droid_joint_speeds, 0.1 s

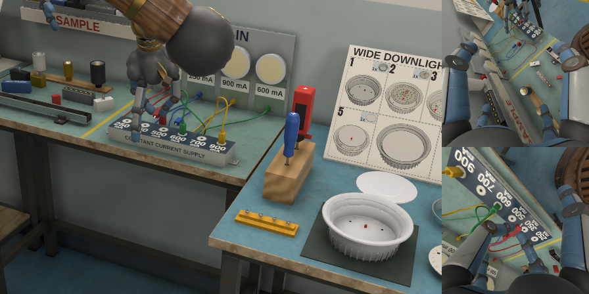R joints 62 57 -112 116 43 -79 -45, 572 -187 883, 20 6 -98, -30 95 0, 10, tips 0 -14 179, 118 0 177, 1 15 179, -116 0 177. L joints 49 23 -38 106 67 -106 34, 647 212 1066, 16 -73 -67, -97 -25 4, 195, tips 0 110 179, 110 0 179, 0 -110 179, -110 0 179. Torso joints 484. Camera -373 -1094 1476, 71 53 -47, 62 -78 6

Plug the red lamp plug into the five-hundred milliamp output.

[0.09, 0.00, -0.15, -0.08, 0.22, -0.11, -0.05, 1.00, 0.000, 0.000, 0.000, 0.000, 0.000, 0.000, 0.000, 0.000, 0.000, 0.000, 0.000, 0.000, 0.00, 0.00, 0.00, -0.01, 0.00, 0.00, 0.00, 0.00, 0.000, 0.000, 0.000, 0.000, 0.000, 0.000, 0.000, 0.000, 0.000, 0.000, 0.000, 0.000, 0.000]
